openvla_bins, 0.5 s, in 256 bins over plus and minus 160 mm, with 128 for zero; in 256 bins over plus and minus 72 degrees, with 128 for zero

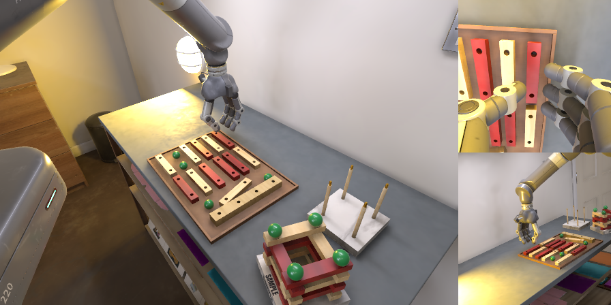R -24 -97 886, 6 80 60, 81 -39 44, 22, tips 0 -23 176, 30 21 178, 0 21 178, -30 21 178. Base. Camera 531, -6 -80 -60

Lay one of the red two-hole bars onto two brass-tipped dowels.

129 153 146 129 128 128 36 128 128 128 128 128 128 128 128 128 128 128 128 128 128 128
